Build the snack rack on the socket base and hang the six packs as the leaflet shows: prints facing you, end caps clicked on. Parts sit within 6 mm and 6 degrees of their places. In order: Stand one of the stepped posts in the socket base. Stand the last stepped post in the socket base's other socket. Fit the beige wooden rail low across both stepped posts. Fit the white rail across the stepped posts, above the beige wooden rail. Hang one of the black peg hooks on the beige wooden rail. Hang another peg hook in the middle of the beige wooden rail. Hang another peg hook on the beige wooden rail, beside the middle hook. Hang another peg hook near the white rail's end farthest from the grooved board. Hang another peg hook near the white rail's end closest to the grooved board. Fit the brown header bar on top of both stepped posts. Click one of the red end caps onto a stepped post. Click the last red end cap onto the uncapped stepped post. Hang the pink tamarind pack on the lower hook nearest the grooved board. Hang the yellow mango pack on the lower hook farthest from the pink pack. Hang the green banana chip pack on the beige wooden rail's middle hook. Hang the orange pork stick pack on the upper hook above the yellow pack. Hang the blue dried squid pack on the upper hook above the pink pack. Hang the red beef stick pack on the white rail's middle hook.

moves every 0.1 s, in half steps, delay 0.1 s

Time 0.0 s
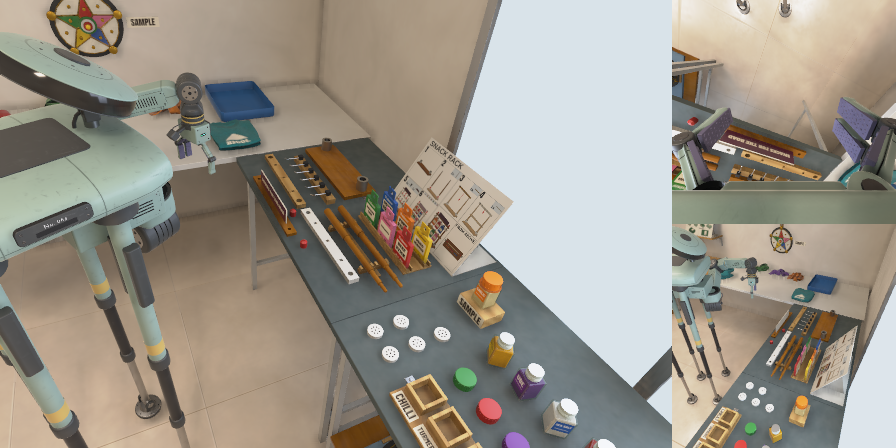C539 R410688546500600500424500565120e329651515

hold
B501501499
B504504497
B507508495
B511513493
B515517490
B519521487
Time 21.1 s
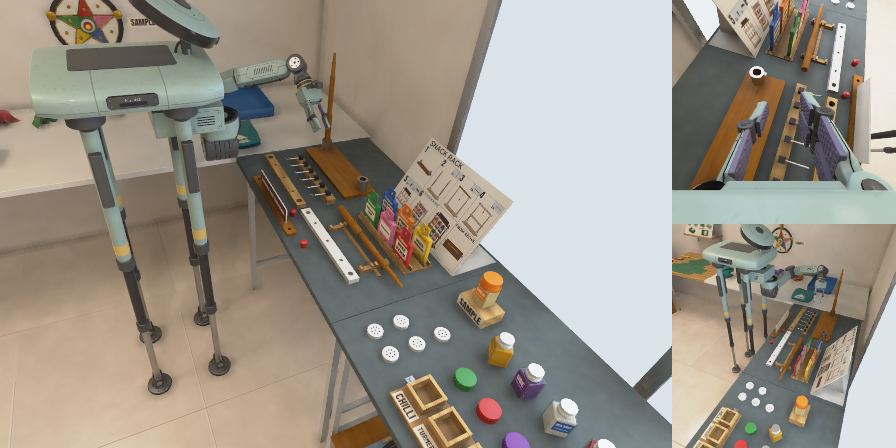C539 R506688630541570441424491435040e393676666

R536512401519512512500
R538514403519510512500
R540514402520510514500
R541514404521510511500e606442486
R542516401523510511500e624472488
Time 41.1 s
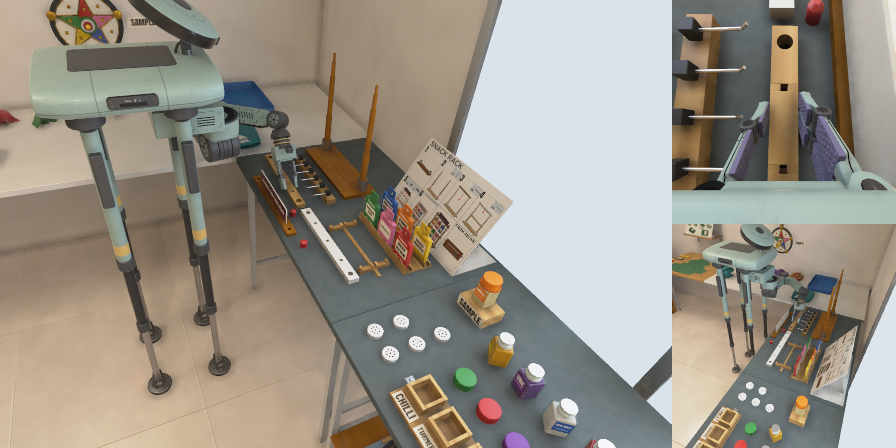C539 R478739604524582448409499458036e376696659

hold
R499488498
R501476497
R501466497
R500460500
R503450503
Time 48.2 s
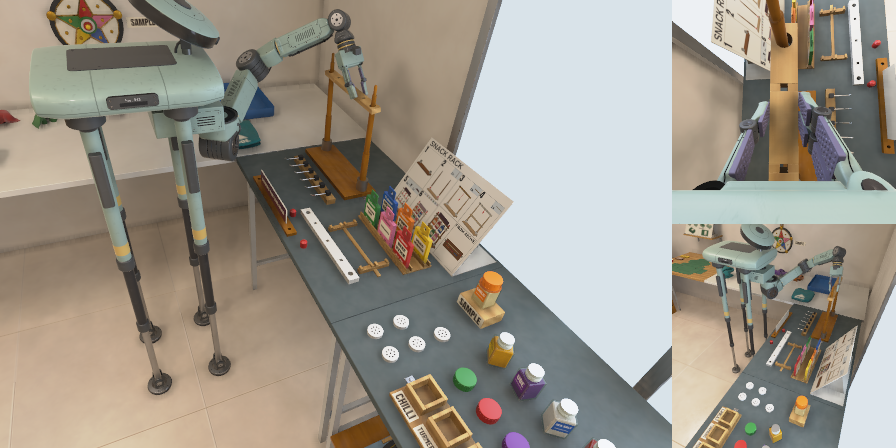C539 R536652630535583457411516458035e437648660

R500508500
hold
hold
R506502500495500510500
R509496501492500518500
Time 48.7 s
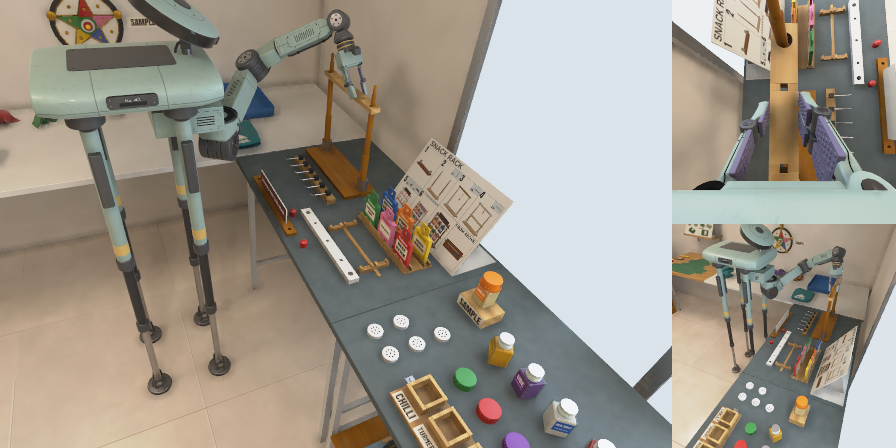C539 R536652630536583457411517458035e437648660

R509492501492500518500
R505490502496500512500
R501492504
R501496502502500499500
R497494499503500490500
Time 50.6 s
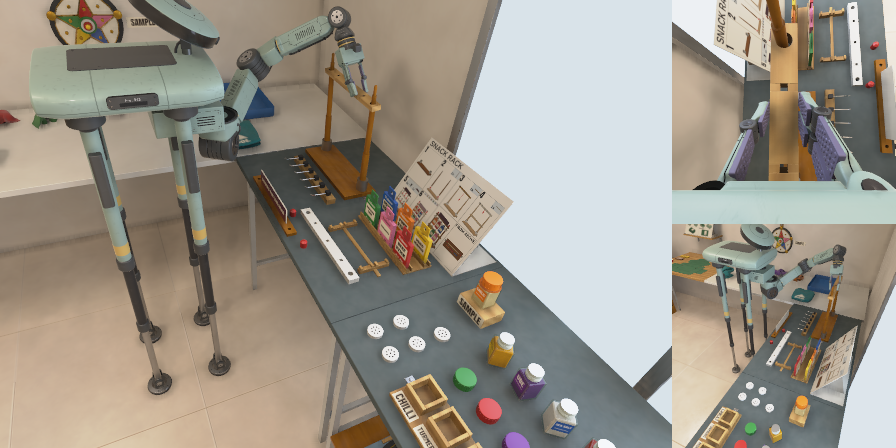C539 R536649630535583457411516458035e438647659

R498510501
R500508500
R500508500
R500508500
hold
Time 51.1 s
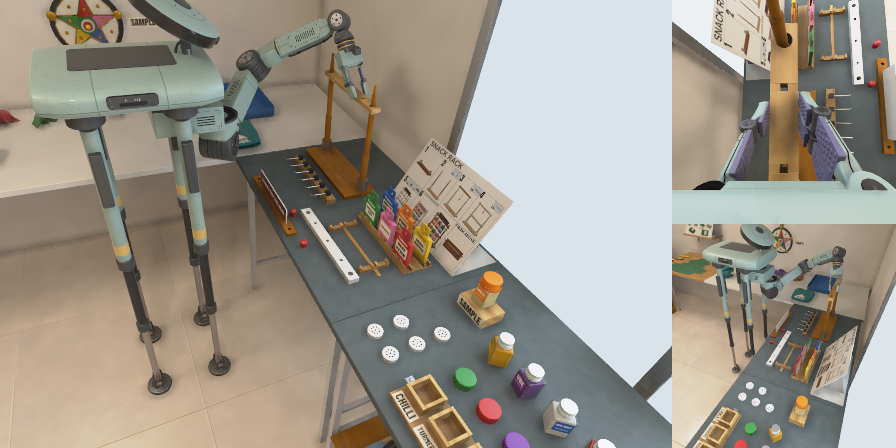C539 R536652630536583457411516458035e437648660

hold
R504502500495500510500
R509496501492500518500
R509490501494500517500
R505488502496500512500
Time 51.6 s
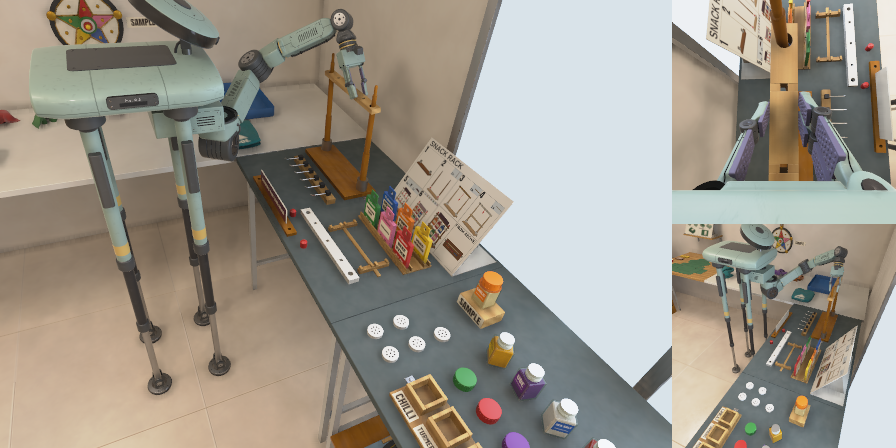C539 R537652630530584454410509457035e441648659

hold
R501498502500500500500
R497494499504500492500
R493490498507500485500
R492492496509500484500
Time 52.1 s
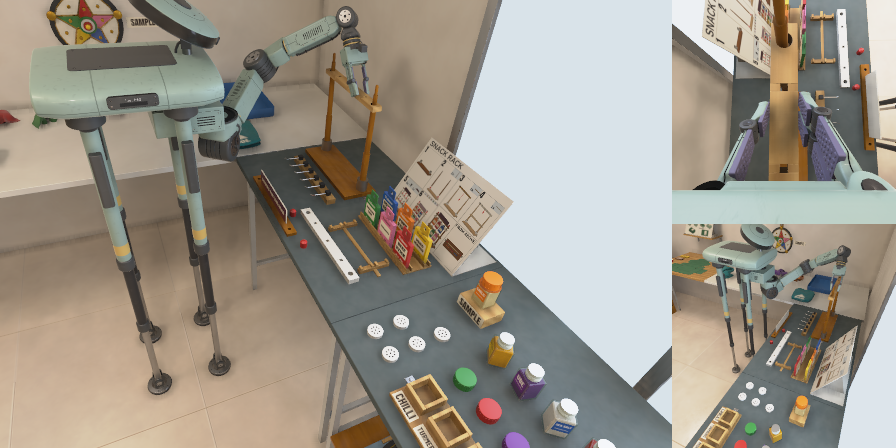C539 R537650630528584453410506458035e444646657

R493494498506500487500
hold
R497500499501500497500
hold
hold
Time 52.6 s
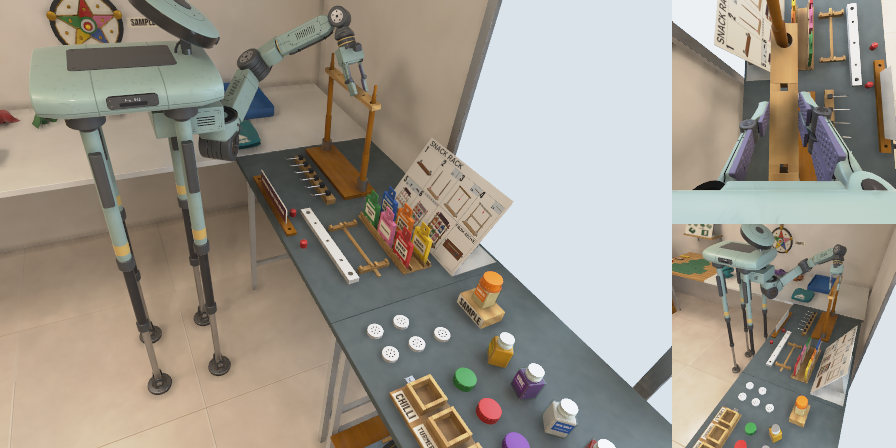C539 R536649630535583457411516458035e438647659

hold
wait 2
R501502502
R501506502
R500510500
R500510500
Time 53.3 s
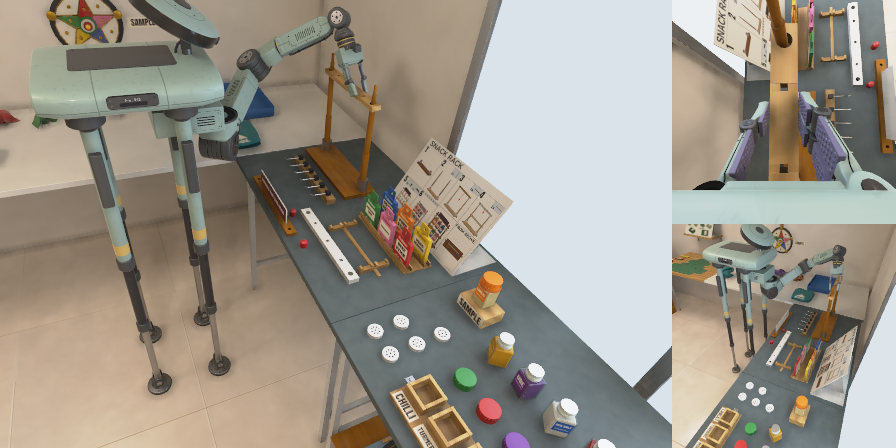C539 R536650630536583457411516458035e438647659

R500508500
R500508500e494498500
R498508501
R498508501
hold
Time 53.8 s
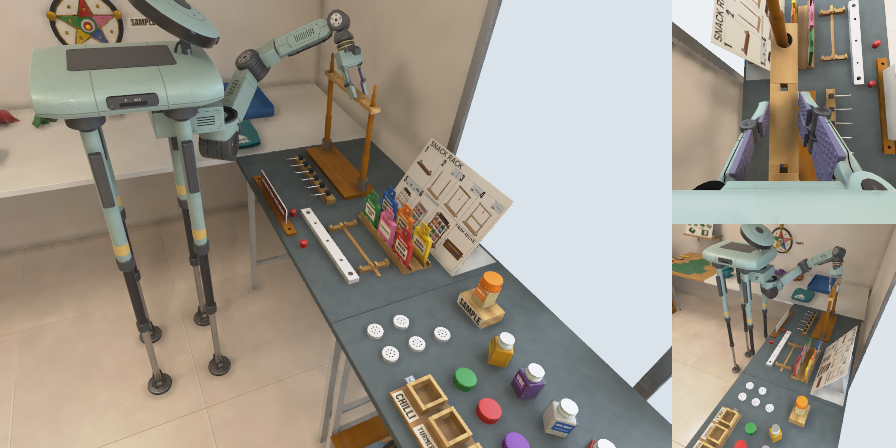C539 R536652630536583457411517458035e437648660

hold
R506502500495500510500
R509496501492500518500
R509492501494500517500
R505490502496500512500
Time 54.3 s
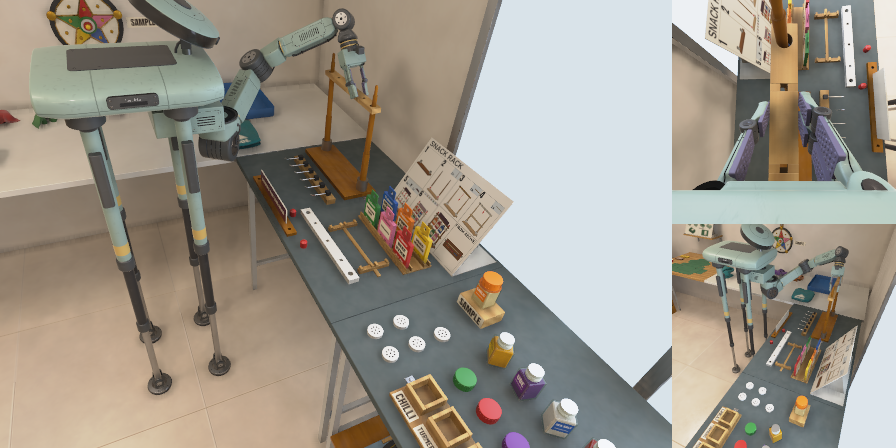C539 R537651630529584453410508457035e441647659

R501492502
R501496502500500500500
R497494499504500492500
R492490496507500485500
R492490496509500484500
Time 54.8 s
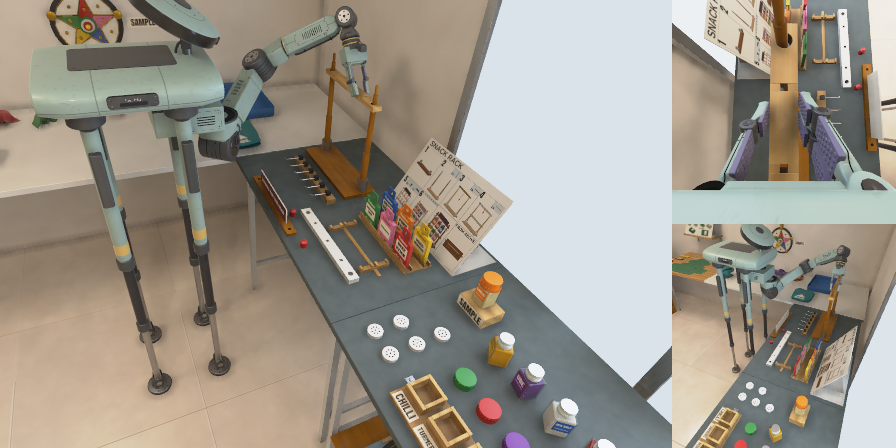C539 R537650630529584453410508458035e443646657

R493494498506500487500
hold
R498500501501500497500
hold
R500500500
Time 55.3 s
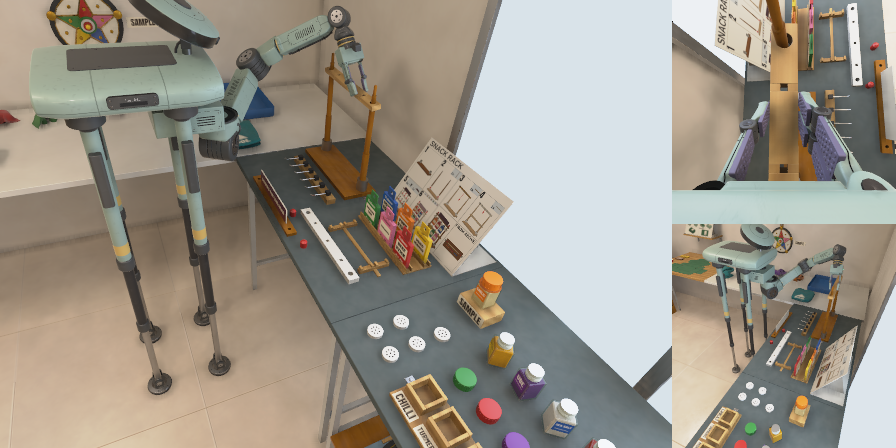C539 R536649630536583456411516458035e438647659

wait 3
R499502503
R500506504
R500510504
R501510502
R500510500
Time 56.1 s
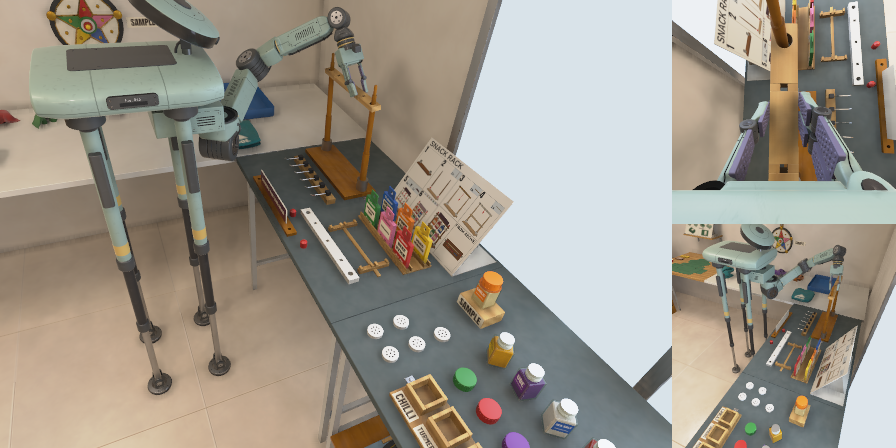C539 R536650630536583457411517458035e437647660

R499508498
R500508500
R500508500
hold
hold
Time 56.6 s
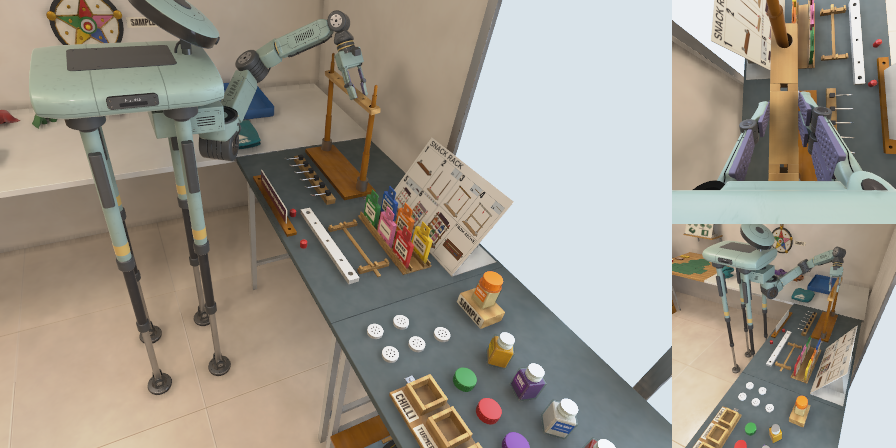C539 R536653630536583457411517458035e437649660

hold
R500502500498500505500
R503504501495500510500
R505506502494500513500
R505508502495500515500
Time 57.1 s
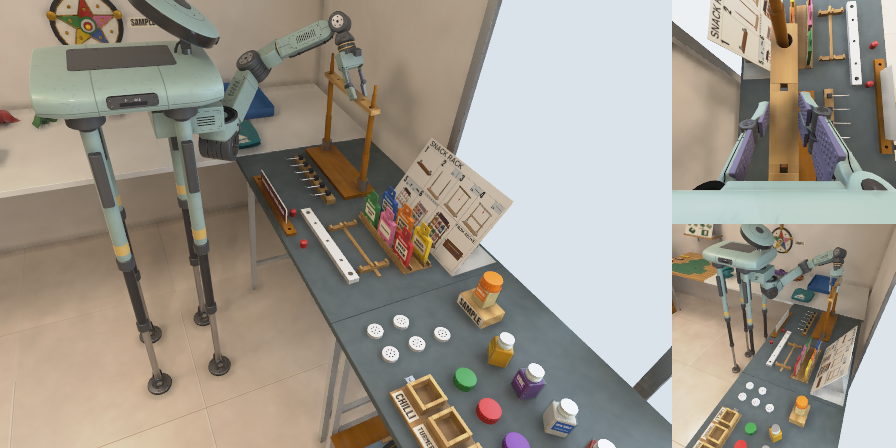C539 R536653630533583455410513458035e438649660

R505514502495500515500
R508520504495500515500
R505530502
R501540502499500503500
R498552501
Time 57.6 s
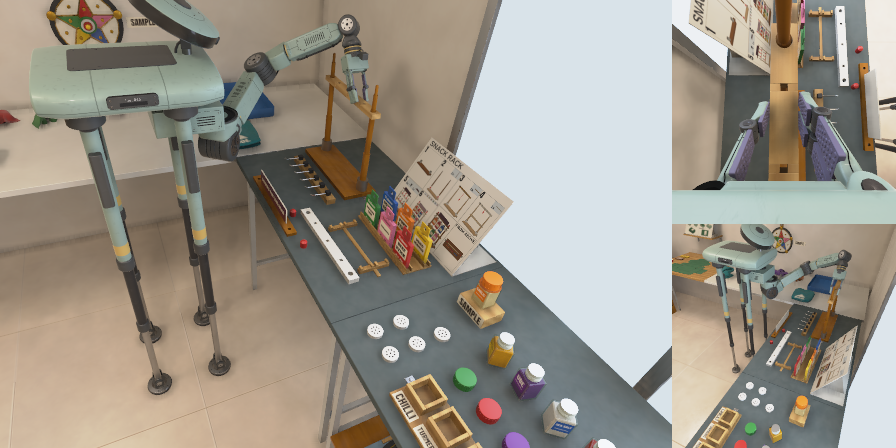C539 R538657631523584451410500457035e445650659

R498562501e483530517
R500566500e482528515
R500566500e486528514
R498566501
R498566501
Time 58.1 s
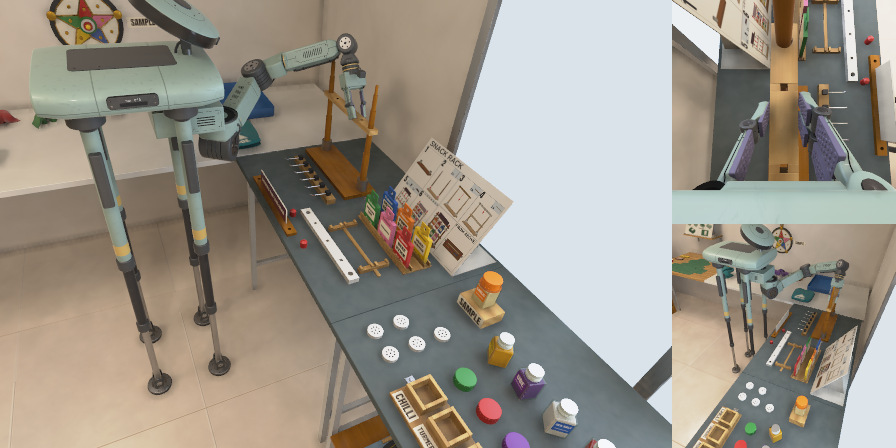C539 R538673631523584450410500457035e440658663

R498566501
R498562501
R500546500
R500534500
R500520500
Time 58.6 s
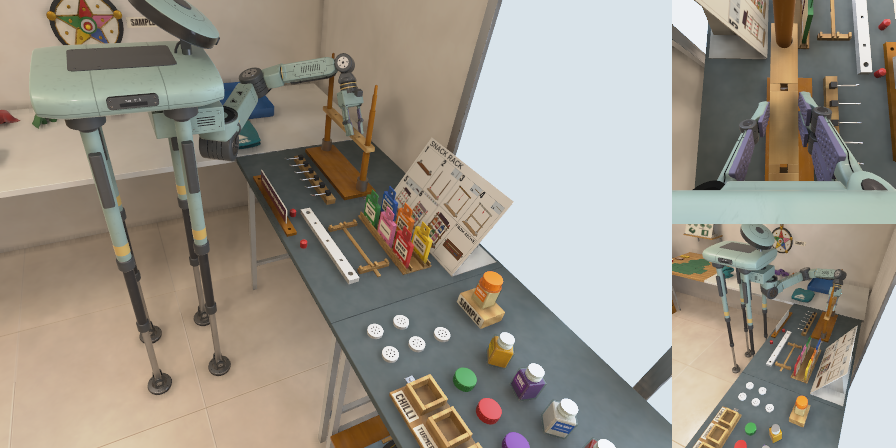C539 R537691631523584450410500457035e437667666

R498514501
R498508501
hold
hold
R500500500
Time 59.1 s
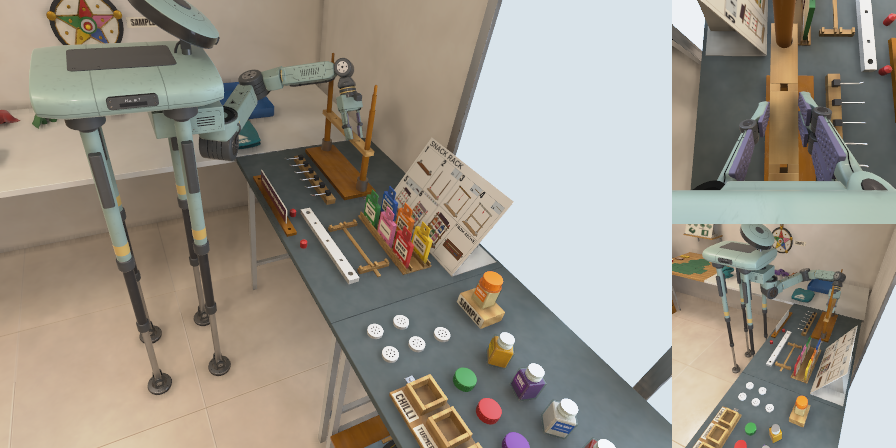C539 R537694631523584450409500457035e437669667

R500500500500500500512
hold
hold
hold
hold
hold
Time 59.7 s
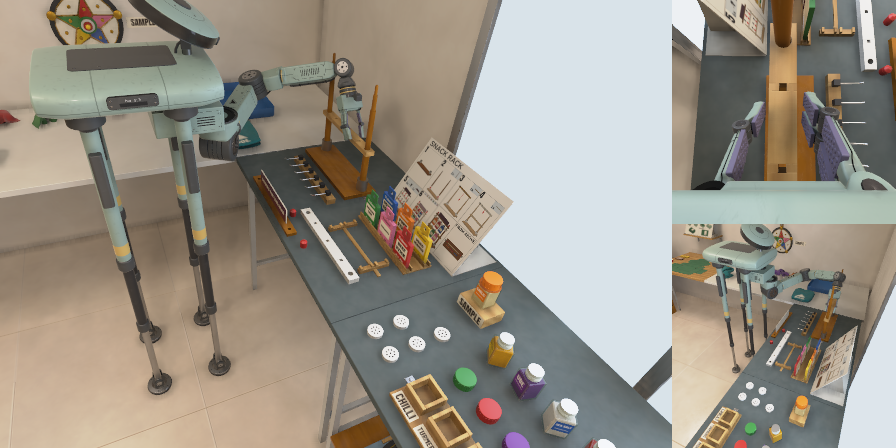C539 R537694631523584450409500458048e437669667

hold
hold
R500486500
R500474500
R497468497
R495472491
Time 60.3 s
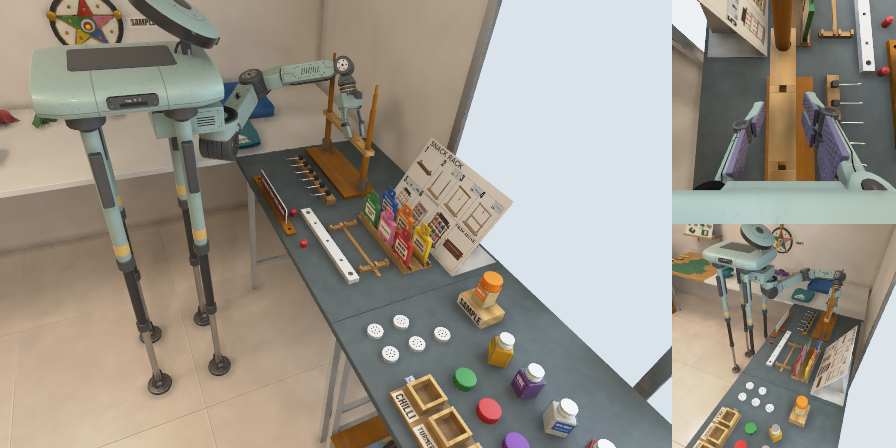C539 R537692631523584450410500457048e437667667

R487478477
R476484460
R466494438
R460506421501502502500e473488502
R458520411501502504500e477486500
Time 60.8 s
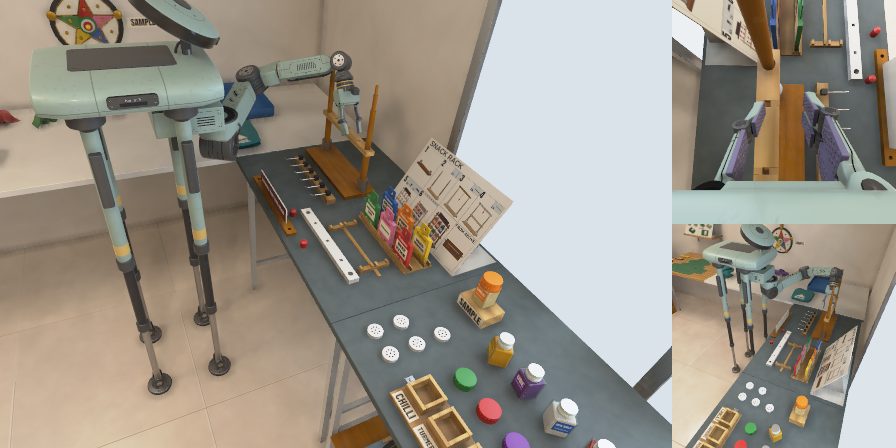C539 R533686623524584451410500457048e434664666

R462530410
R466538408501500502500
R468544409
R472548412
R474550414500500500500
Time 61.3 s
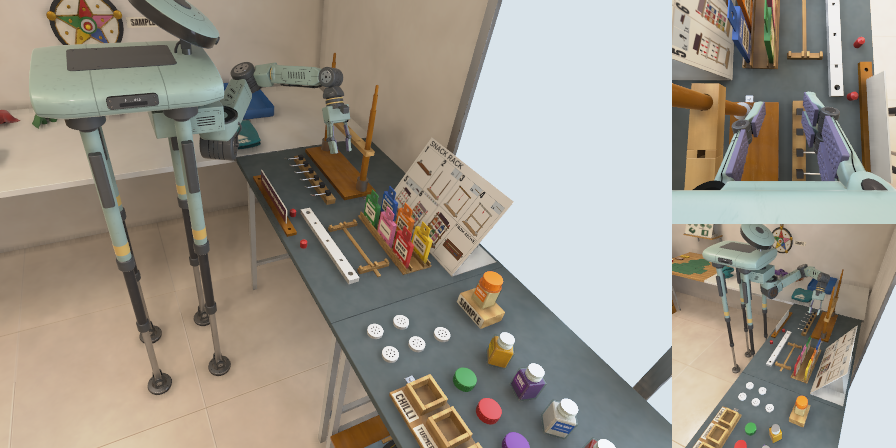C539 R523695599522585452409500458048e430662666

R482546422
R485540431
R490530450
R494522468499498498500
R498510484
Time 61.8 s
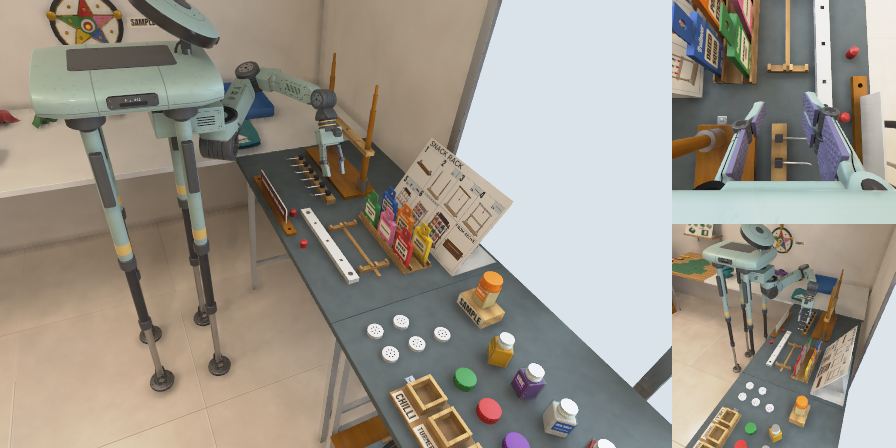C539 R518705580522585453409500458048e435661665

hold
hold
R501500502
B501500500
B510499500
B524498499
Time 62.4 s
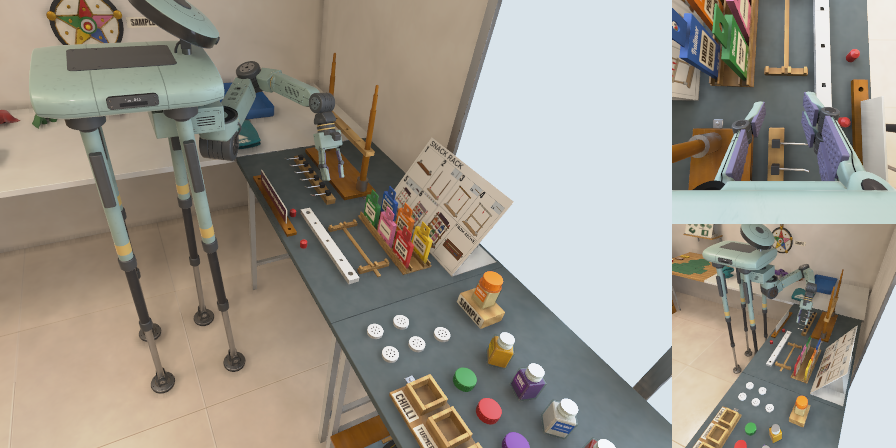C539 R518707577523585453410500457048e435661665

B538497498
B540498498
B533498498
B516499499
hold
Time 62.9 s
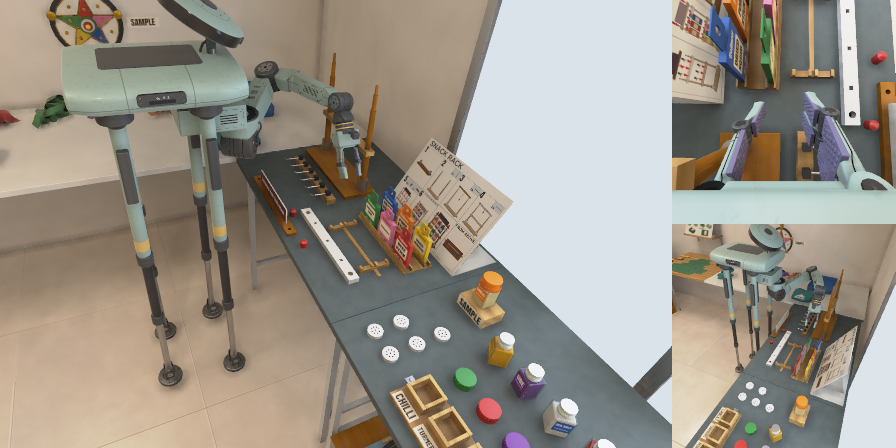C539 R534707583522585452410500457048e451661671

hold
hold
hold
hold
hold
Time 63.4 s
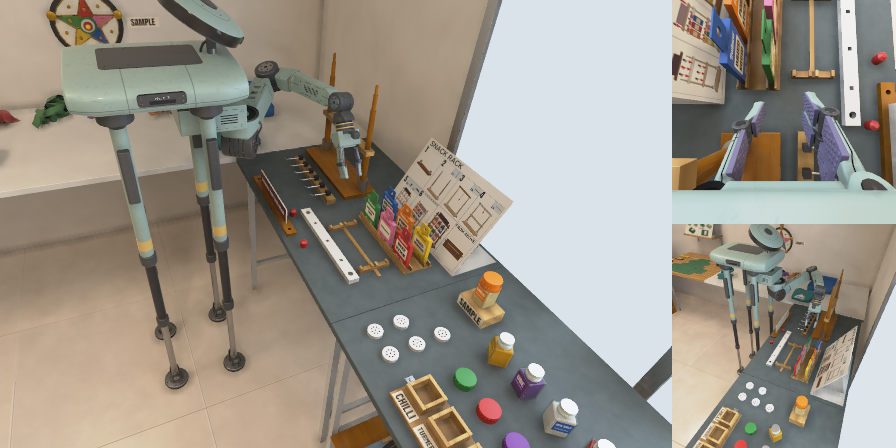C539 R534707583523585452410500457048e452661671

R495504487
R491508471
R487512447501500502500
R484516427503500503500
R477520410504500505500e567476473
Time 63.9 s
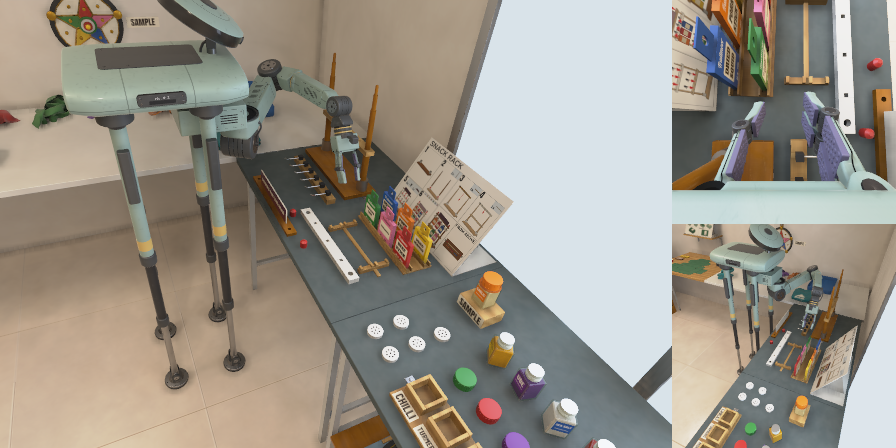C539 R532709575522585453410500457048e455659670

R469522400504500505500e579494473
R464526398e587512470
R461530399e584504462
R457534403e587510457
R457536407499500498500e584506452
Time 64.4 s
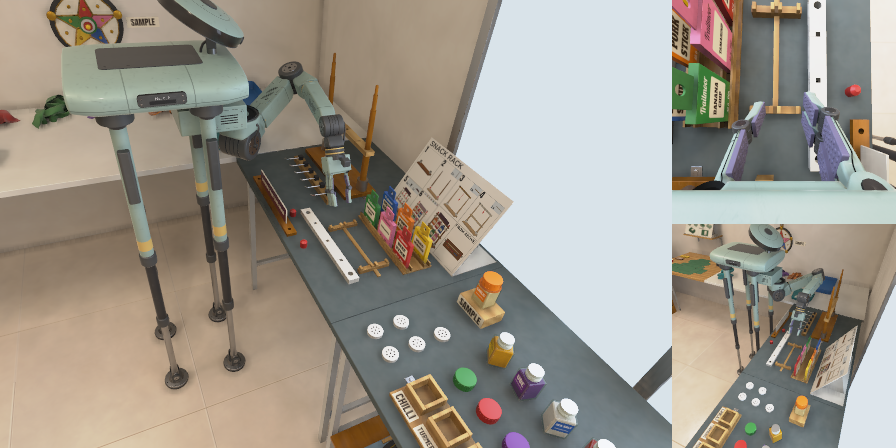C539 R523716549520587455410499457048e475656661

R458538415e584520450
R465536430499500498500e574522451
R477530451
R489522470499500498500
R495512487
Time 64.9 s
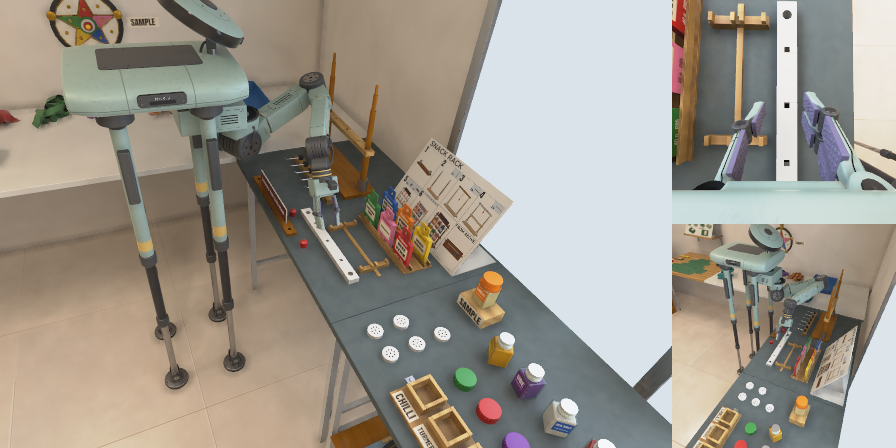C539 R515725531521587455410499457048e495659648

R499504496
hold
hold
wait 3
R504514492
R505526485
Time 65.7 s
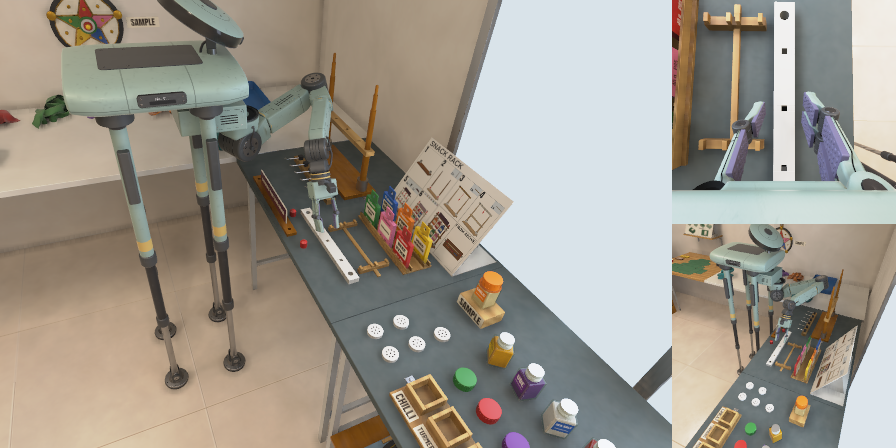C539 R514726529521587455410500457048e497659646

R508534482
R508536482
R508534482
R507528485
R504524488
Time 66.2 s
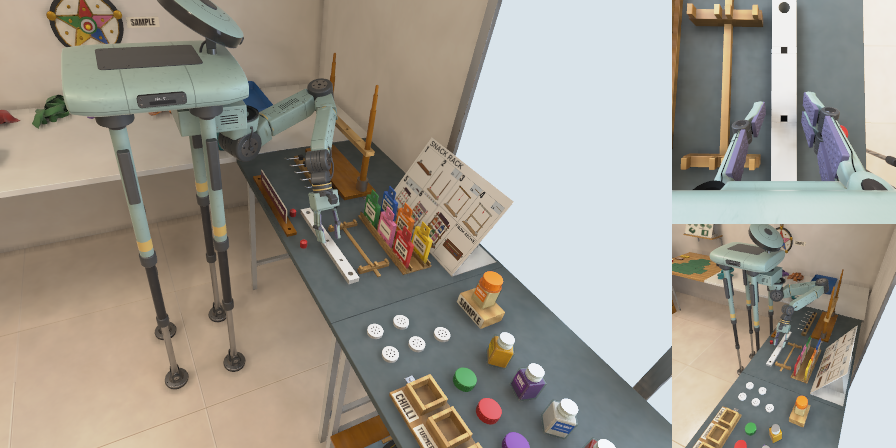C539 R516735525521587455410500457048e503663641

R504518492
R502510495
hold
hold
hold
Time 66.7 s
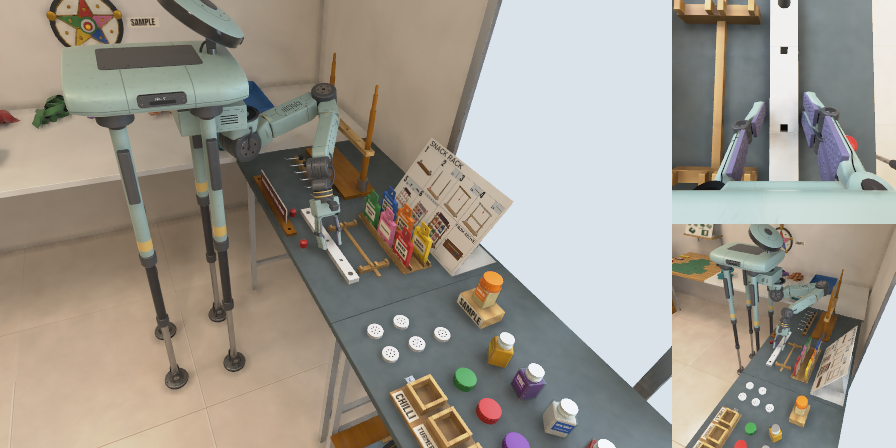C539 R517738523521587455410500457048e506665639

R500500500500500500460
R500500500500500500460
R500500500500500500460
R500500500500500500460
R500500500500500500464
hold
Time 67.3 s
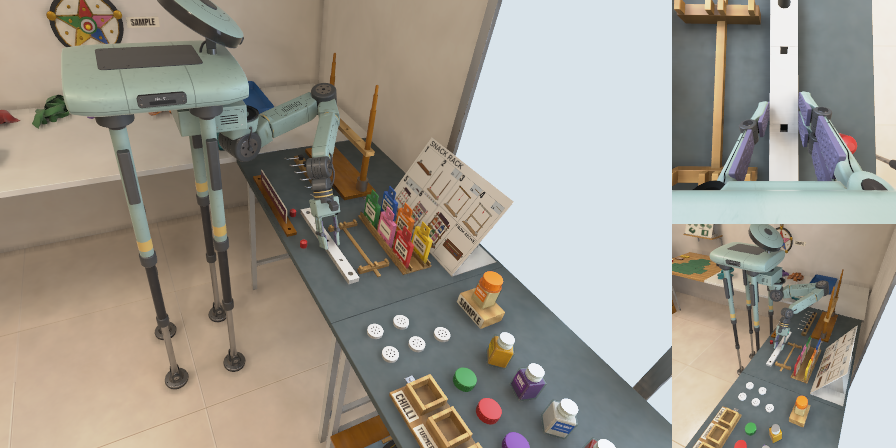C539 R517738523521587455410500457036e506665639

hold
hold
R500486500
R500472500
R500462500
R501458502500502500500
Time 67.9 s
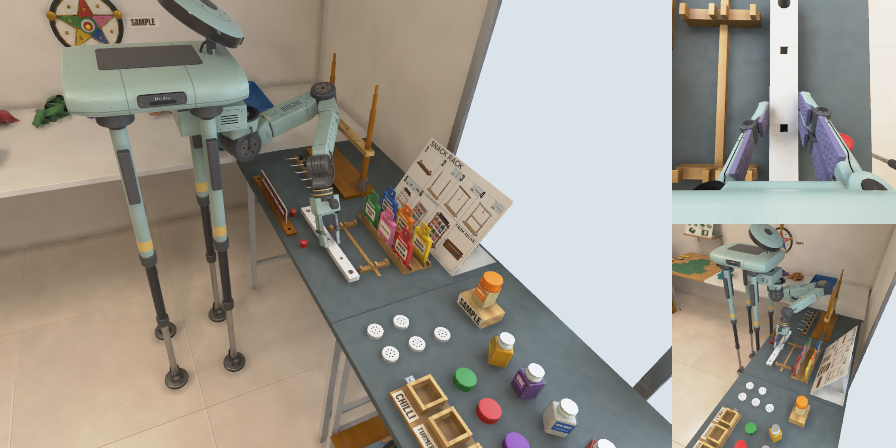C539 R517737523521587455410500457035e505664639

R504454516499506498500
R507448531499510496500
R510442556498514494500
R511440577500516496500
R511440588500516496500
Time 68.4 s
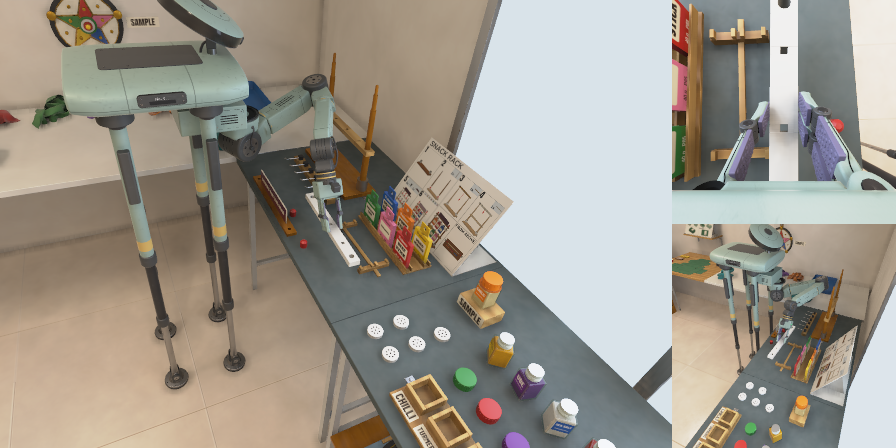C539 R518723529521586453407502463035e496660648

R511440594500516496500
R507444593500514496500
R505444594499514496500
R503444595499514496500
R500444598500512496500
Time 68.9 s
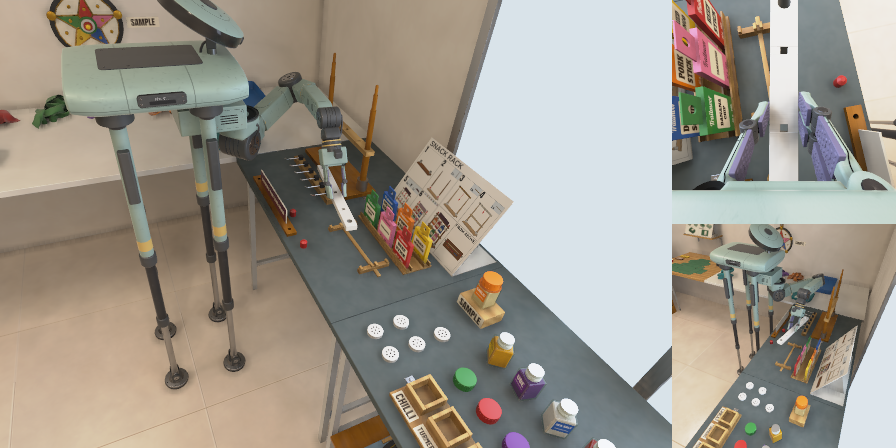C539 R520707554518585450403506476035e473668666

R498444597500510496500
R496442598500510496500
R492442595501510497500
R491440597501508497500
R489440591501506497500
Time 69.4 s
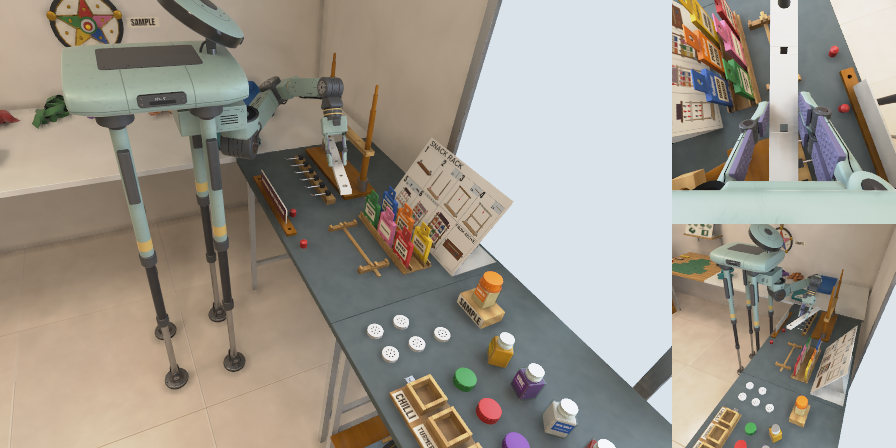C539 R519692580516584448401511486035e455677674

R487438592501504497500
R487434590501502497500
R486432588
R485428587501498497500
R486424582501496497500
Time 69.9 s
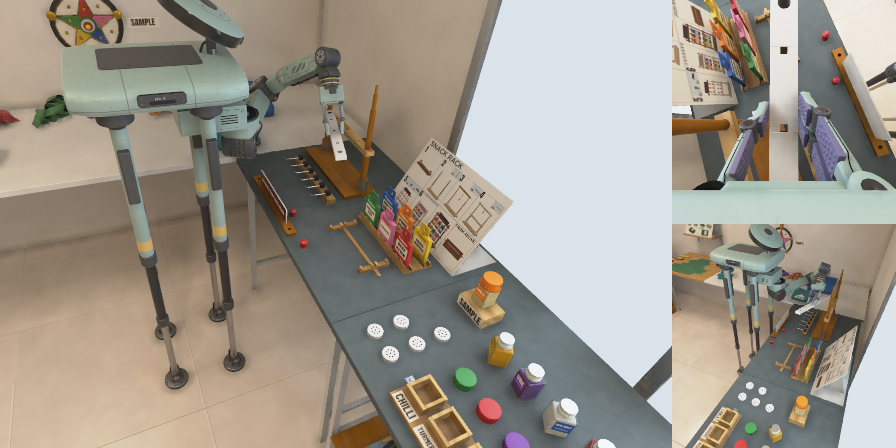C539 R516675603517583447401513490035e444677675

R486422578502492499500e461444493
R487416575503488501500e455424487
R491412567503484501500e468426484
R497408561503482501500e487432481
R508402555503478501500
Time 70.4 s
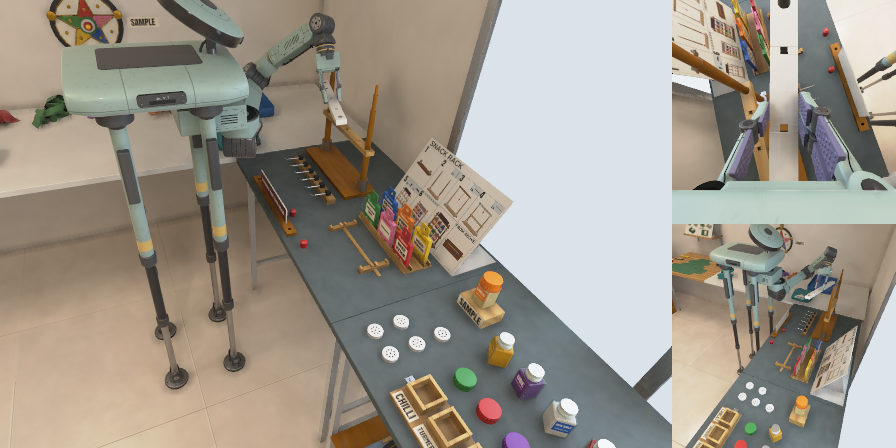C539 R512653624522584450403514482035e435663673

R517402547503476501500
R530410534504476500500
R537428525504476500500
R537450518503480501500
R531472514501488502500
